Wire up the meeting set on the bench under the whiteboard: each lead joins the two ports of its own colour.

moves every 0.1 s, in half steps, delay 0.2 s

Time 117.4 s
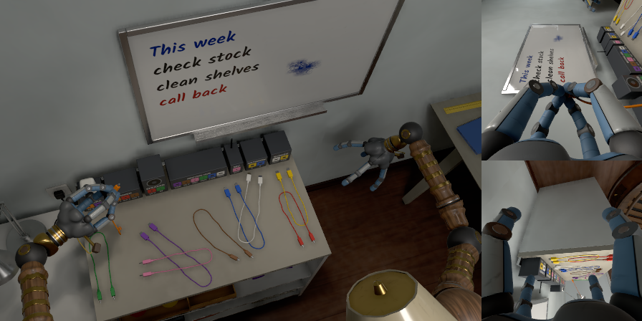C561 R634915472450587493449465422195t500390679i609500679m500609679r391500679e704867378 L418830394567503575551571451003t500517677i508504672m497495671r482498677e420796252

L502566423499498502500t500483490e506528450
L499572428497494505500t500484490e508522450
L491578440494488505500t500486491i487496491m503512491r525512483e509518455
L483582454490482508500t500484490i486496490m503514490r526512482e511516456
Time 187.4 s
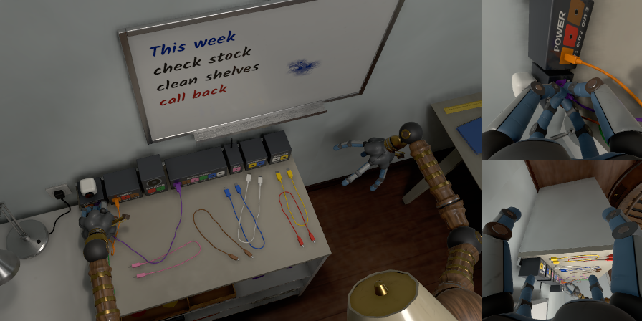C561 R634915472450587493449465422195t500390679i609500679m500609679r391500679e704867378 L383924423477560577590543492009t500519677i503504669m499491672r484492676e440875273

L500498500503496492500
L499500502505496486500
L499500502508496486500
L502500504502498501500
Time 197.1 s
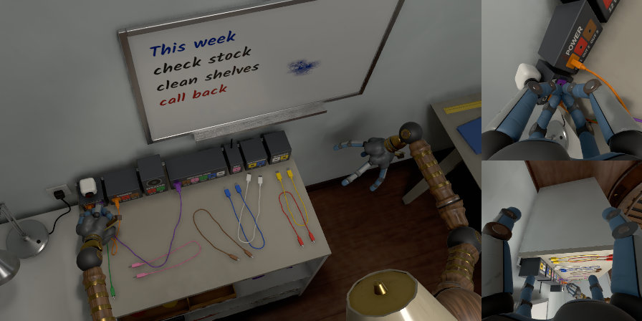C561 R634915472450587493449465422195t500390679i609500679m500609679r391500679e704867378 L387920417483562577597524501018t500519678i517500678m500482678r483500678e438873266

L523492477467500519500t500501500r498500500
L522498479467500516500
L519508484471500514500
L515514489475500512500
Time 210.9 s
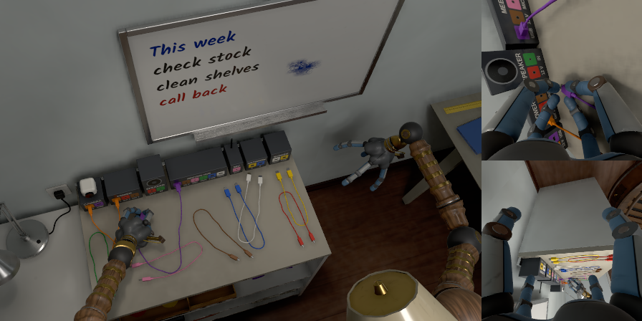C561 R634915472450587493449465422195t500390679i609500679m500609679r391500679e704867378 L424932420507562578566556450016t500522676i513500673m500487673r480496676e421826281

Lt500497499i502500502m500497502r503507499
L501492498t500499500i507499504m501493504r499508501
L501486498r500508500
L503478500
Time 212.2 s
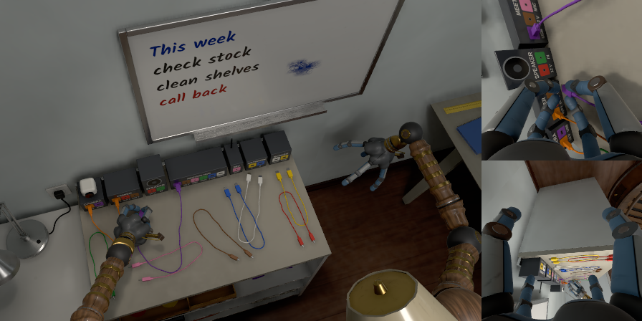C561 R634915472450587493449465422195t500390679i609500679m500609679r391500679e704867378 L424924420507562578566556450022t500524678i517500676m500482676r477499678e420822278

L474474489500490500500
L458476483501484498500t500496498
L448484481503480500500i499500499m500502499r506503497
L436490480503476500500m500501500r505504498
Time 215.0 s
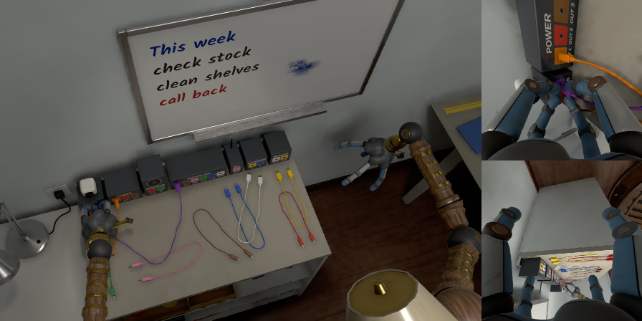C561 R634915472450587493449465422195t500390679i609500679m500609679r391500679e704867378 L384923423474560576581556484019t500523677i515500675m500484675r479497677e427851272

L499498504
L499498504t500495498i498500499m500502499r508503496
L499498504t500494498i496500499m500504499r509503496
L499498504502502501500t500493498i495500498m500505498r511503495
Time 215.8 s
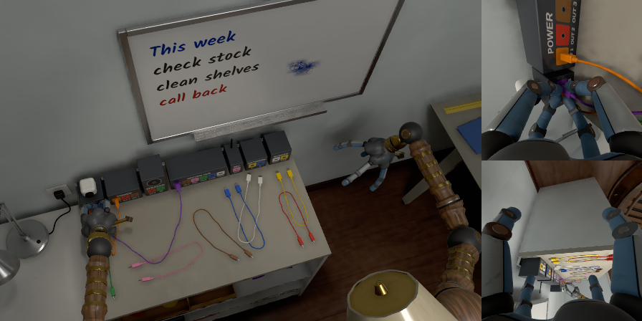C561 R634915472450587493449465422195t500390679i609500679m500609679r391500679e704867378 L383923424474560576581556483013t500521677i510501673m499489672r480496677e426849274

L500498503r514505493
hold
L502498501500496500500
L503498500501492498500
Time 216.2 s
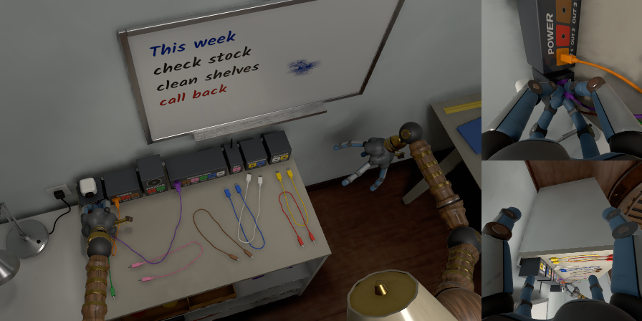C561 R634915472450587493449465422195t500390679i609500679m500609679r391500679e704867378 L383923424474560576581556483010t500520677i509502672m498490672r481494676e426849274

L501498498505490493500
L501498498507486490500
L501498498506484487500
L501498498505486489500
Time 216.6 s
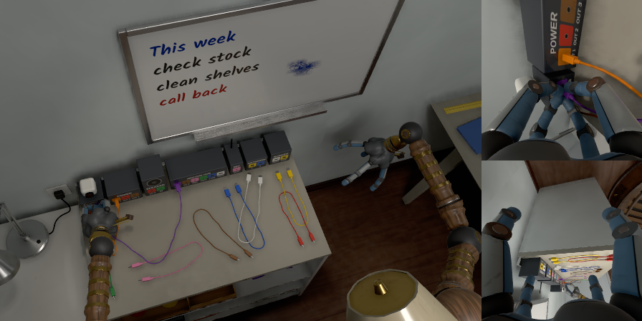C561 R634915472450587493449465422195t500390679i609500679m500609679r391500679e704867378 L384923424471560575585552491010t500520676i509502672m498490672r482493676e428855272

L503498500505492493500
Lt500493497i498498499m502502499r511507495
Lt500492496i497498498m502503498r512507494
Li496498498m501504498r513507493
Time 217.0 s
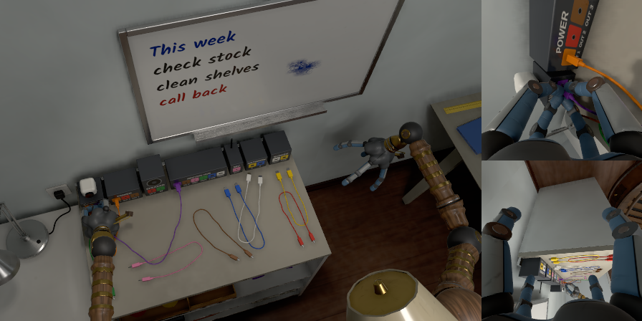C561 R634915472450587493449465422195t500390679i609500679m500609679r391500679e704867378 L384923423470560574588547498010t500520677i509502672m499490672r482493677e430859272

L500498500i496498498m501503498r512507494
L498498499502498497500t500494497i499498500m501500500r509507495
L498498499502498494500m501501499
L498498499503500492500m501501500e493484510
L498500499503500492500m501500500e493486510
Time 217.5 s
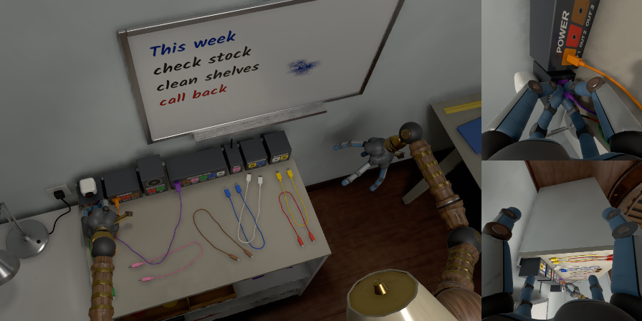C561 R634915472450587493449465422195t500390679i609500679m500609679r391500679e704867378 L384924423471560575589545499011t500520677i510502673m499490673r482493677e430859272

L498500499502498494500e498494510
L498500499502498497500t500495498i500498500r508507496
L497498500501500498500
hold
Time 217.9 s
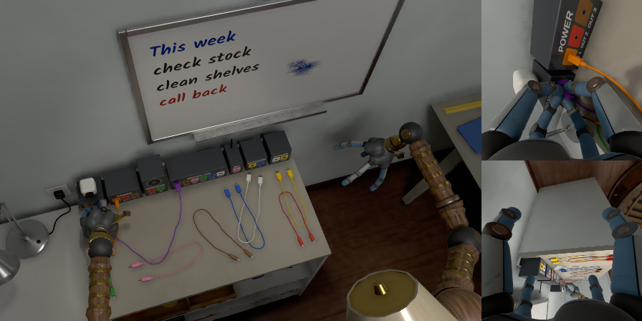C561 R634915472450587493449465422195t500390679i609500679m500609679r391500679e704867378 L383924423473560575591541500012t500520677i510501673m499489673r482493676e429857272

L500498500t500494497i499499499
hold
hold
hold
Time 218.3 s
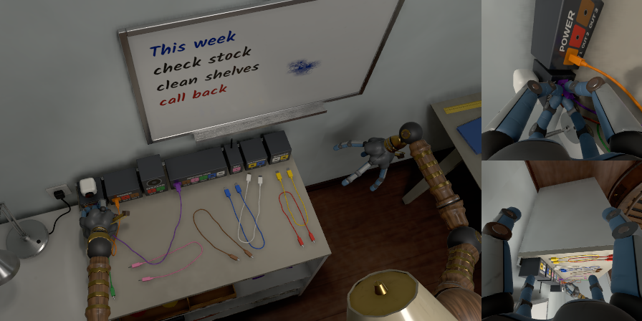C561 R634915472450587493449465422195t500390679i609500679m500609679r391500679e704867378 L383924423474560575591540500013t500521677i511501673m499489673r482493676e429856272

L500500503
hold
L499500502501500498500
L498500503
hold
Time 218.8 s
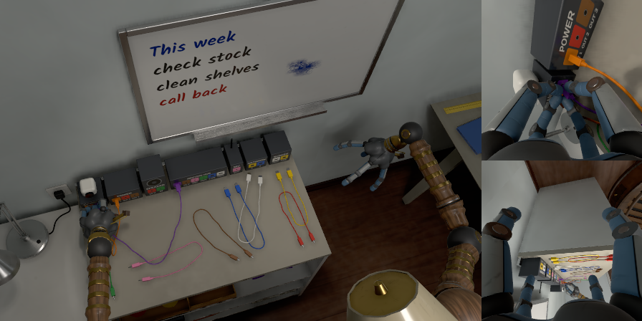C561 R634915472450587493449465422195t500390679i609500679m500609679r391500679e704867378 L383924424474560575592540500013t500521677i511501673m499489673r482493676e429856272

L499500504
hold
hold
hold
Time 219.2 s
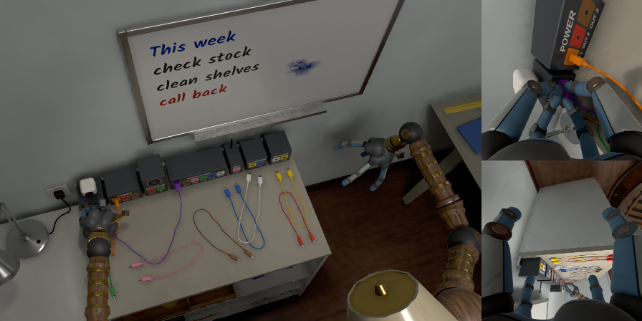C561 R634915472450587493449465422195t500390679i609500679m500609679r391500679e704867378 L383924424474560576592540500013t500521677i511501673m499489673r483493676e429856273

hold
hold
hold
hold
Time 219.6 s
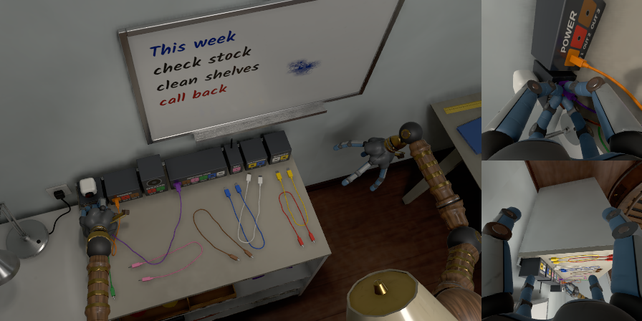C561 R634915472450587493449465422195t500390679i609500679m500609679r391500679e704867378 L383924424474560576592540500013t500521677i511501673m499488673r483493676e429856273

hold
hold
hold
hold
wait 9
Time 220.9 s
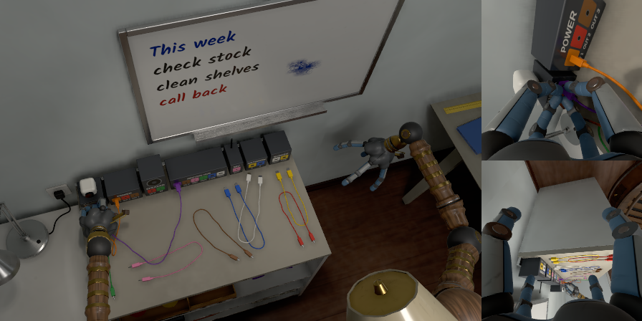C561 R634915472450587493449465422195t500390679i609500679m500609679r391500679e704867378 L383924424474560576592540500013t500521677i511501673m499488673r483493676e429856273

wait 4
Lt500493497i497499499m501503499r510507496
Lt500491496i494499497m501506497r513507494
Lt500490495i493499496r513507493
L501500498501500498500m500507496r513507493
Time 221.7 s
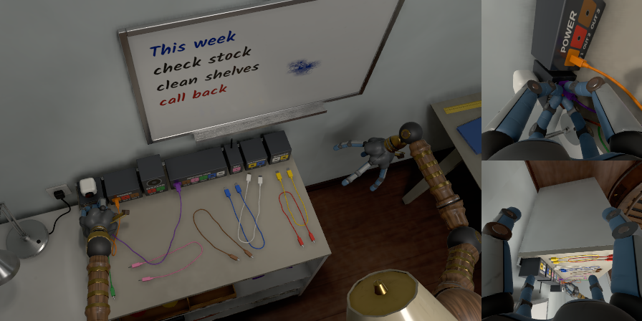C561 R634915472450587493449465422195t500390679i609500679m500609679r391500679e704867378 L383924424474560576592540500012t500521678i510501673m500489673r484493676e429856273

Lt500489495
L500498500501500498500
hold
hold
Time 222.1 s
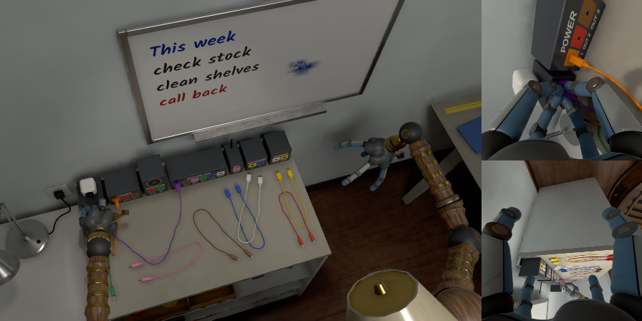C561 R634915472450587493449465422195t500390679i609500679m500609679r391500679e704867378 L383924424475560576592539500010t500520678i509502673m499490673r484493676e429856273

hold
hold
hold
hold
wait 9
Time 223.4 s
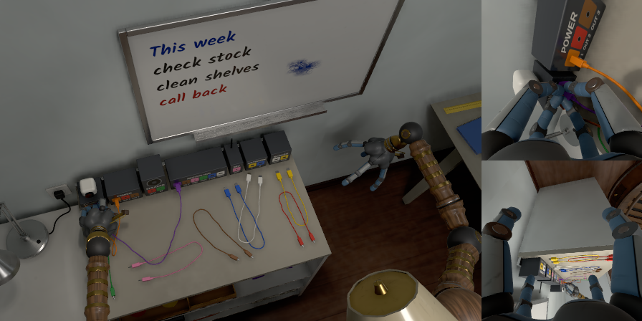C561 R634915472450587493449465422195t500390679i609500679m500609679r391500679e704867378 L383924424475560576592538500009t500520678i509503673m499491672r484492676e429856273

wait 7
L501498498
hold
L503500500
hold
L500498500
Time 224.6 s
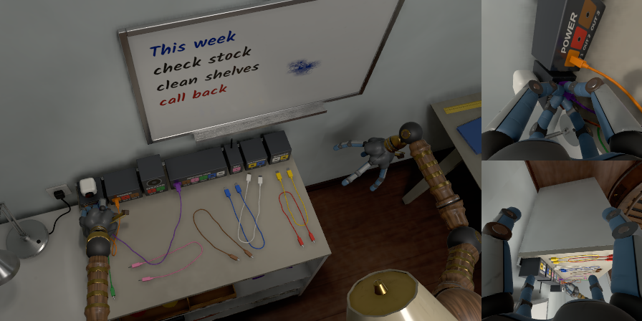C561 R634915472450587493449465422195t500390679i609500679m500609679r391500679e704867378 L383924424475560576592538500009t500520678i509503673m499491672r484492676e429856273

hold
hold
hold
hold
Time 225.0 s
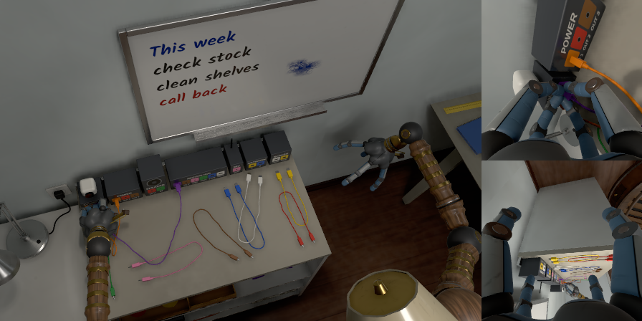C561 R634915472450587493449465422195t500390679i609500679m500609679r391500679e704867378 L383924425475560576592538500009t500519678i509503673m499491672r484492676e429856273

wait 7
L501498498500502500500
hold
L500498500500504500500
hold
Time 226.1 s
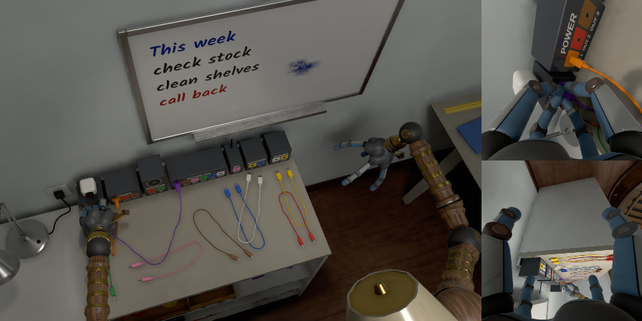C561 R634915472450587493449465422195t500390679i609500679m500609679r391500679e704867378 L383924424476560576592538499009t500519678i509503673m499491672r484492676e429855273

L502498501500502500500
hold
hold
hold
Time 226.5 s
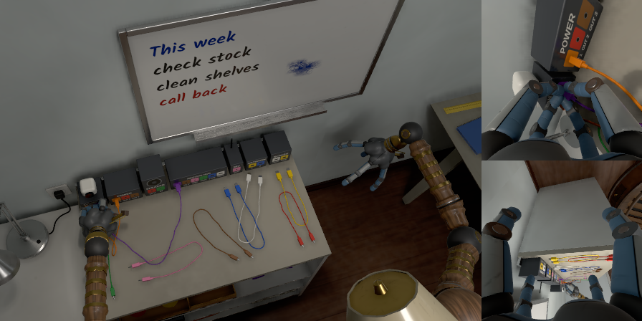C561 R634915472450587493449465422195t500390679i609500679m500609679r391500679e704867378 L383924425477560577592538497009t500519678i509503673m499491672r484492676e428854274

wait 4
L503498500
hold
L503498500
hold
L503498500
hold
hold
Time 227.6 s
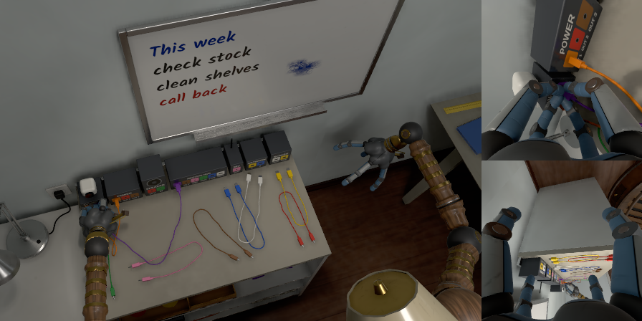C561 R634915472450587493449465422195t500390679i609500679m500609679r391500679e704867378 L384924425477560577592538497009t500519678i509503673m499491672r484492676e428854274

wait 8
Lt500492496i496497499m501503499r511508495
Lt500496498i501497502m501498502r506508498
L500498500i502497502m501497502r505509498
Lt500495497i500497499m501500500r508508496
L500498503t500493496i497498497m500503498r510508495
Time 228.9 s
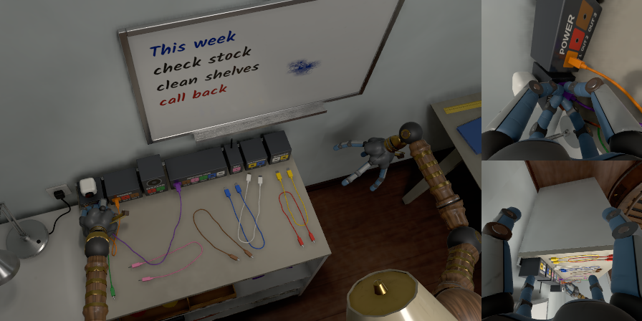C561 R634915472450587493449465422195t500390679i609500679m500609679r391500679e704867378 L384924425477560577592538497013t500520678i511501675m500488675r483492677e428854274

Lt500491496i494499497m500505497r511507495
L500498503t500490495i493499497m500507496r512507494
L500500503t500489495i492499496m500508496r514507493
L499500504
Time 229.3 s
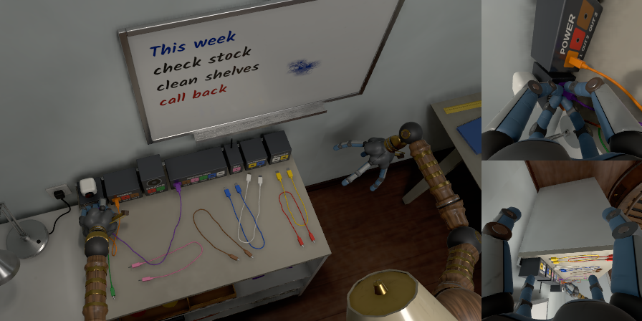C561 R634915472450587493449465422195t500390679i609500679m500609679r391500679e704867378 L384924425477560576592538497011t500520678i509502674m500489674r484492676e428854274

hold
Li493497496m500507496r514509493
hold
hold
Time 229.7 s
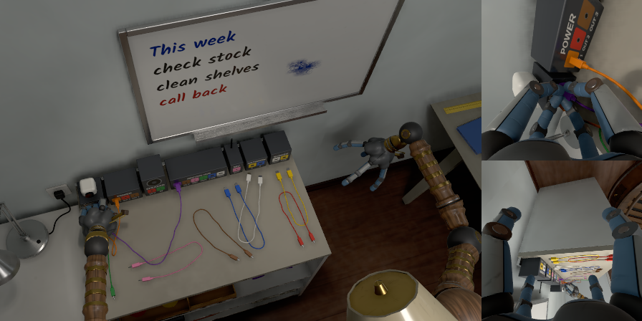C561 R634915472450587493449465422195t500390679i609500679m500609679r391500679e704867378 L383924425477560576592538497009t500519678i508503673m500491673r484491676e428854274

hold
hold
hold
hold
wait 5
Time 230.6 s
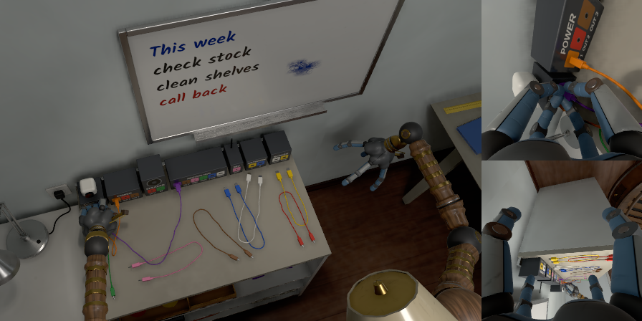C561 R634915472450587493449465422195t500390679i609500679m500609679r391500679e704867378 L383924425477560576592538497008t500519678i508503673m499491673r484491677e428854274

hold
hold
hold
hold
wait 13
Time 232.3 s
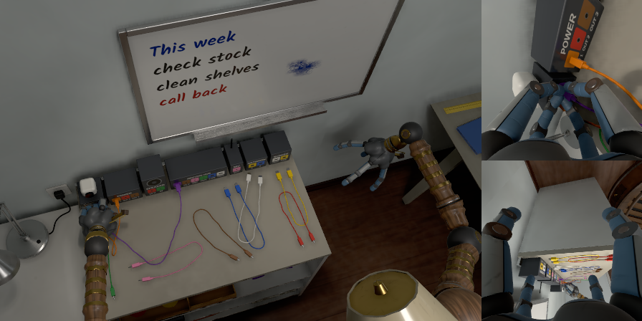C561 R634915472450587493449465422195t500390679i609500679m500609679r391500679e704867378 L383924425477560576592538497008t500519678i508504673m499491673r484491677e428854275

hold
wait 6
Lt500487493i490496494m501510494r519509490
L502498501501502498500t500479487i481496486m501519486r528509481
L500498503502502497500t500478487i479496485m501521485r530509480
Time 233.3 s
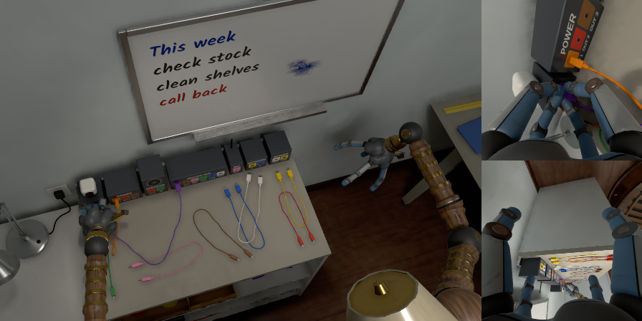C561 R634915472450587493449465422195t500390679i609500679m500609679r391500679e704867378 L383924425477560576592538497008t500519678i508504673m499491673r484491677e428854275

L500500503502500497500t500479487i479496485r530509479
L500500503502500497500
L500502503502500497500
L499502504
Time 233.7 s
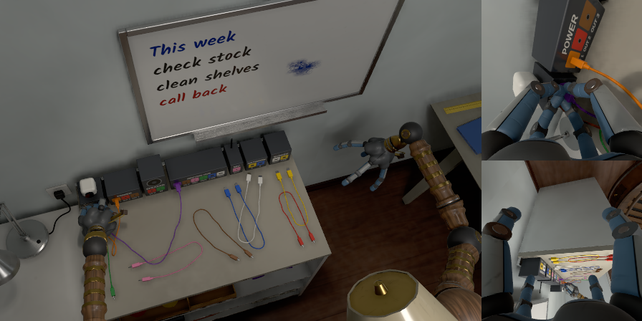C561 R634915472450587493449465422195t500390679i609500679m500609679r391500679e704867378 L383924425479560577593536498005t500517677i506505672m500493672r485490676e428853275

L501502506
L500502507
hold
L500504507
